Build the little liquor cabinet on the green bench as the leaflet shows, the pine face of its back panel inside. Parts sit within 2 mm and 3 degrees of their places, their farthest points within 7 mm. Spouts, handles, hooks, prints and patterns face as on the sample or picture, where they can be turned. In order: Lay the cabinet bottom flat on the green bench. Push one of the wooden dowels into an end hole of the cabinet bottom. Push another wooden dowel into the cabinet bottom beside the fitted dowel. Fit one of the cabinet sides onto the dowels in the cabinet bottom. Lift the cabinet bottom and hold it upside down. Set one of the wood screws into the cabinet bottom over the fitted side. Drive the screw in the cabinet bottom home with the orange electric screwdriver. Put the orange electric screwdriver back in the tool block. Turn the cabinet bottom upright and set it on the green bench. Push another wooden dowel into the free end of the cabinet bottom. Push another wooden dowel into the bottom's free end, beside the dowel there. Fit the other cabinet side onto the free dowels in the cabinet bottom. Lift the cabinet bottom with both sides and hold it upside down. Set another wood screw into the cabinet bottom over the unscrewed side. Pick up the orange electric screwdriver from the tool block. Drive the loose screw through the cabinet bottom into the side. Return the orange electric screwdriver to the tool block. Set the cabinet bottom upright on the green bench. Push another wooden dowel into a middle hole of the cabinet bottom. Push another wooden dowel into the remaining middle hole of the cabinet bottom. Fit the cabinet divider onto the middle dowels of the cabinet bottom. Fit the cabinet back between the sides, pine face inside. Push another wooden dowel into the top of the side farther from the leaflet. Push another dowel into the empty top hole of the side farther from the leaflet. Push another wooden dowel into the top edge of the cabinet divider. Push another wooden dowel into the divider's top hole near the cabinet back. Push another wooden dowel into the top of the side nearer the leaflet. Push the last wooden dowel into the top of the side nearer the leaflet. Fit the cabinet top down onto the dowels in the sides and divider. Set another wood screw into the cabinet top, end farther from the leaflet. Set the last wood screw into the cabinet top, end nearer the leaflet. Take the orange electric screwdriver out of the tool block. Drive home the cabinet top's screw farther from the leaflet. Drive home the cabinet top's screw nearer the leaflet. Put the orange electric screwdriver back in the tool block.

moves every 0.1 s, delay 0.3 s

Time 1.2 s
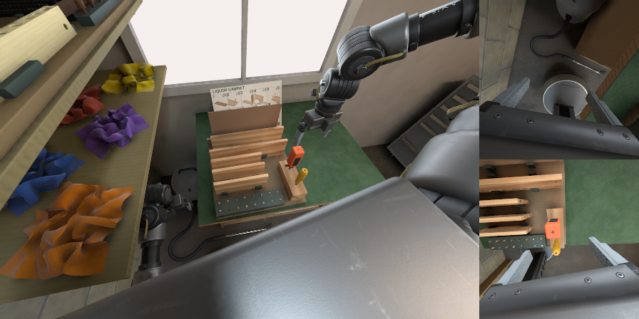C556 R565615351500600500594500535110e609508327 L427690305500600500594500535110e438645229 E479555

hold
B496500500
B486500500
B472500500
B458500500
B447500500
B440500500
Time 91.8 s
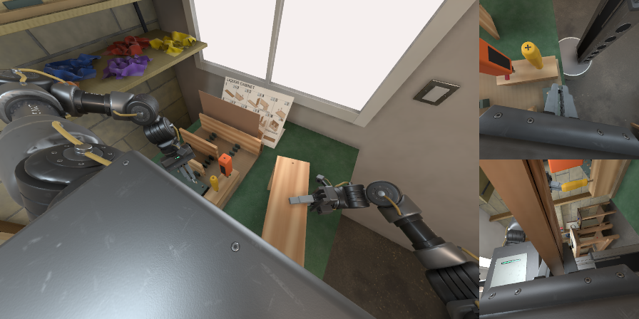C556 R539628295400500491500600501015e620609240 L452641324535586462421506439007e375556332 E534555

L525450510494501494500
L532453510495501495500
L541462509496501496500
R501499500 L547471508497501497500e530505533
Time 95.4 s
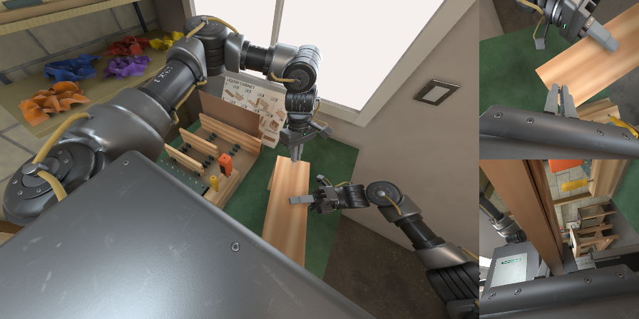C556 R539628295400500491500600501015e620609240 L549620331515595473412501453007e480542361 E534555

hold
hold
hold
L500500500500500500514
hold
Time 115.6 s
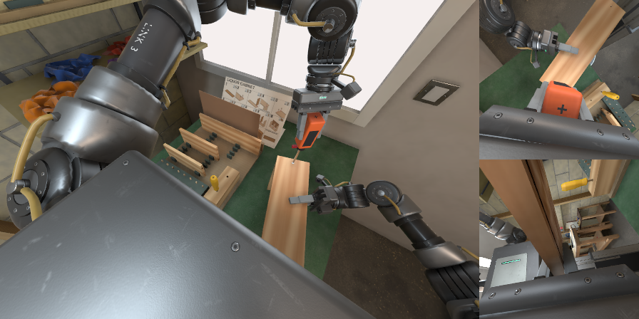C556 R539628295400500491500600501015e620609240 L549588329505594466401501488042e483512352 E534555

hold
L500511501
hold
L500512500
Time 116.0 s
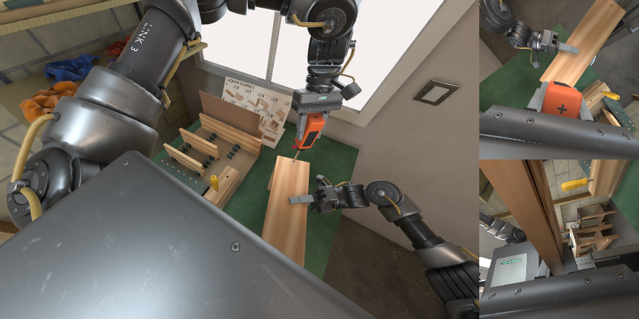C556 R539628295400500491500600501015e620609240 L549588329505594466401501488042e483512352 E534555

hold
hold
L500512501
hold
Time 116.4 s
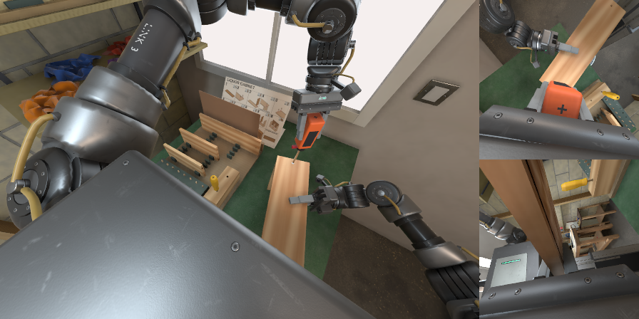C556 R539628295400500491500600501015e620609240 L549588329505594466401501488042e483512352 E534555

hold
hold
hold
hold
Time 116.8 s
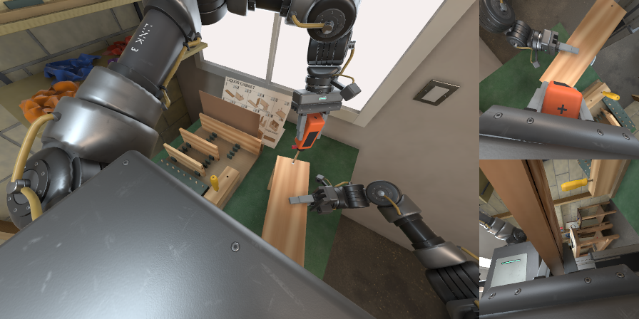C556 R539628295400500491500600501015e620609240 L549588329505594466401501488042e483513352 E534555

hold
hold
hold
hold
hold
L500512500
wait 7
L500501501
L500490501
L496479502501503501500e497481492
L488474504502503500500e490477492
L472483507502506500500e477483500
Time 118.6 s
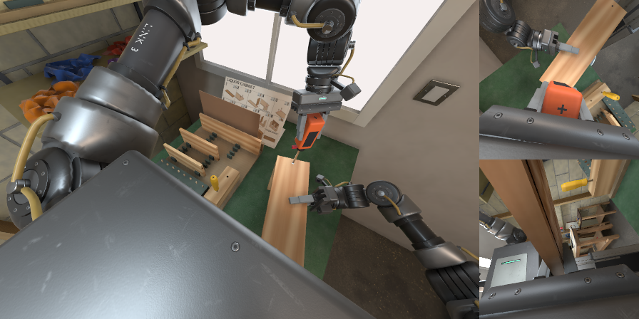C556 R539628295400500491500600501015e620609240 L549588329505594466401501488042e483512352 E534555

L457497512502509500500e467493508
L448508517502511500500e461498511
L445514518502512500500e459501511
L445518515501512501500e460503510
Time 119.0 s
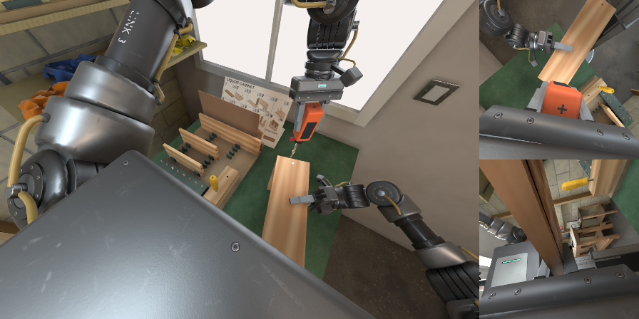C556 R539627295400500491500600501015e619609240 L543581330502595468400500494042e477506351 E534555

L446521512501512501500e462507510
L449526509501512501500e465512510
L452530507500512501500e469514509
L454536504500513501500e473517509
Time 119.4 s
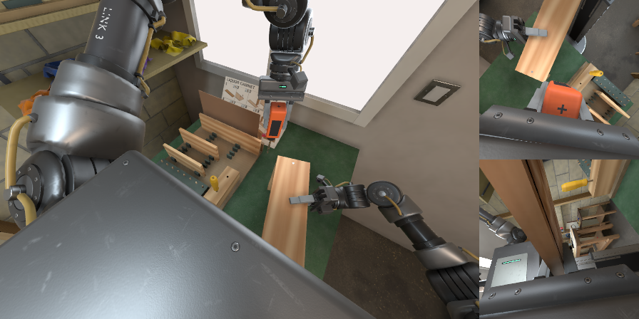C556 R539628295400500491500600500015e620609239 L522586336497595470401500510042e461506354 E534555

L456539500499513501500e476521509
L461542496499513501500e482524509
L465545494498513500500e487527509
L471545493498513500500e492528509
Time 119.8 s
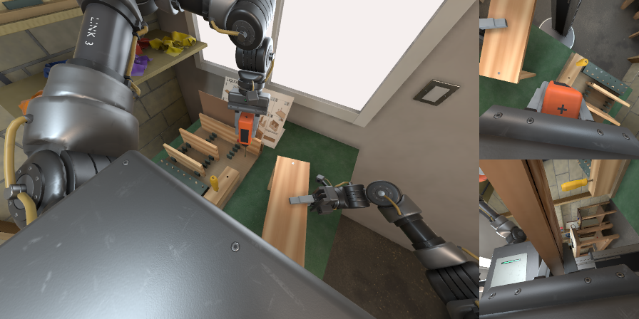C556 R539628295400500491500600501015e620609239 L502599340491596472404500528042e448512359 E534555

L477543493498512500500e498527508
L483535494498510500500e501523506
L490523496499506500500e501516504
L496511498500503500500e501507502
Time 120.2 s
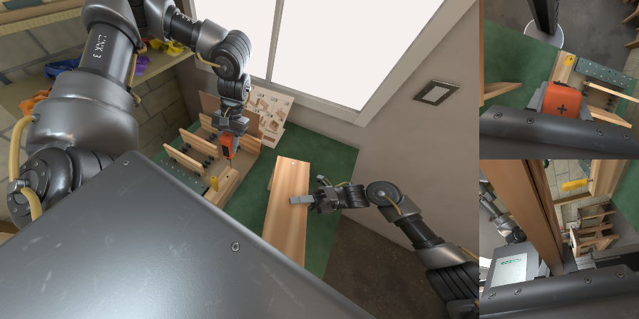C556 R539628295400500491500600501015e620609240 L487617338486595471411500545042e441523363 E534555

L499503498500501500500
L500499500
hold
L500499500
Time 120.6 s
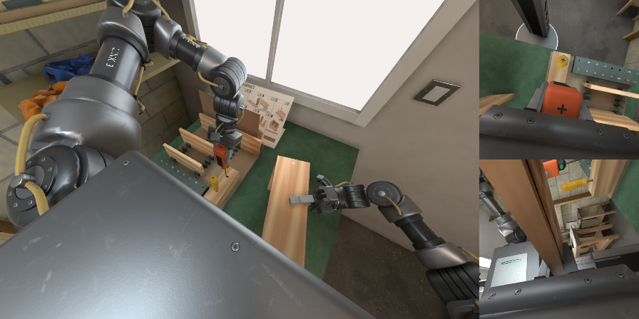C556 R539628295400500491500600501015e620609239 L482628336483594471416501554042e442530364 E534555

L501500502
L503503505
L503506507
L503508505
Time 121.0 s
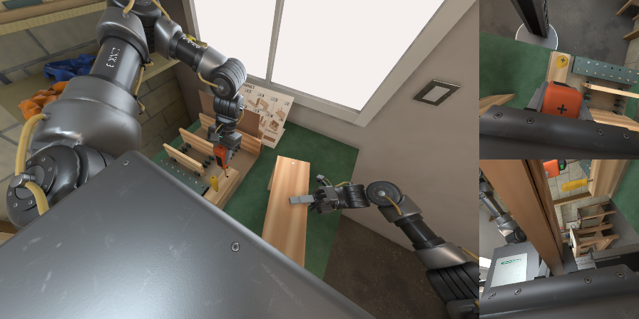C556 R539628295400500491500600501015e620609239 L482628336483594471416501554042e442530365 E534555

L501508503
L501508501
L500505500e500509501
L500502499
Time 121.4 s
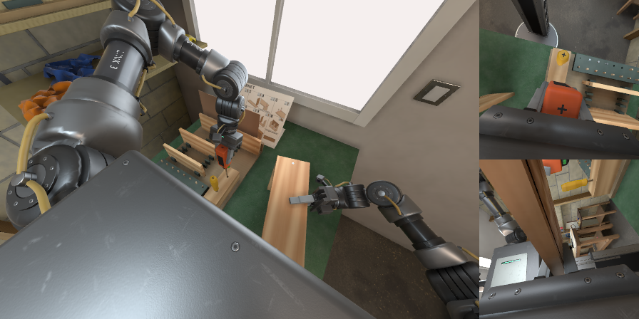C556 R539628295400500491500600501015e620609239 L483631338483594471416501554042e443532365 E534555

hold
hold
R500491499 L500505500
R500483500500500501500 L500511500
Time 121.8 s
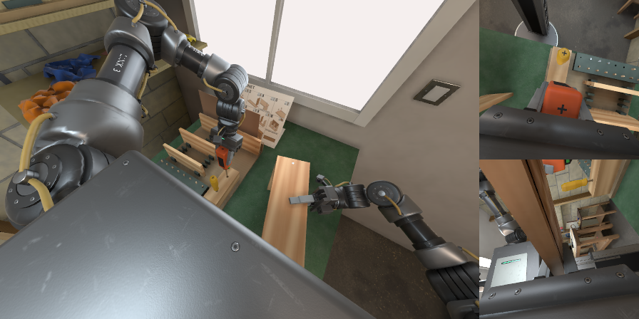C556 R539627295400500491500600501015e620609239 L483633339483594471416501554042e443535366 E534555

R500479501503500500500 L500514500
R500482500507500499500 L500514499
R500491501512500498500 L500514499
R499499502516500497500 L500514499
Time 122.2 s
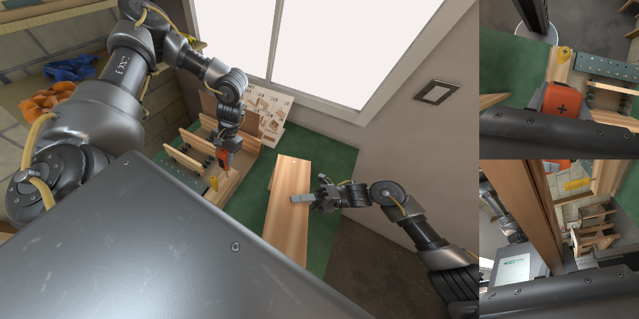C556 R539624295400500491500600500015e620609239 L483636339483594471416501554042e443536366 E534555

R499503502517500496500 L500513500e500517501
R500503502517500495500 L500513500e497518502
R500502503518500495500 L500510500
R499500503518500495500 L499508499500500500524
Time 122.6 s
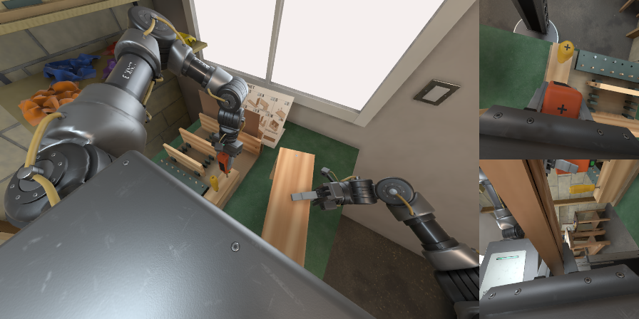C556 R539621296401506492504598517015e622607239 L483643339483594471416501554042e445541366 E534555

R499499503518500495500 L500504499
R500499502518500495500
R500500503518500496500
R500500503518501496500
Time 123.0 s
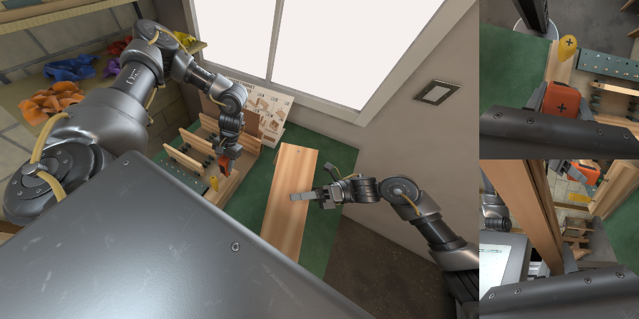C556 R539622297401516494512591541015e624605239 L483647339483594471416501554053e445547367 E534555

R500499504518501495500
R500499503518500495500
R500499504518500495500
R500500504518500495500 L499499500
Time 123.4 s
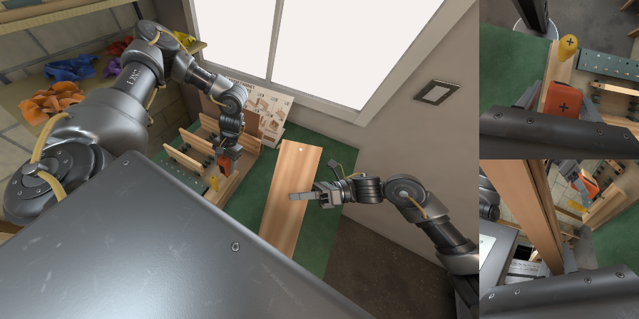C556 R539623298403523500518576562015e626603238 L483647339483594471416501554066e445547367 E534555

R500499504518500495500e506495495 L499492500
R500499503518500496500 L500482499
R500499503518500495500 L500470499
R500499503518501495500 L500463499
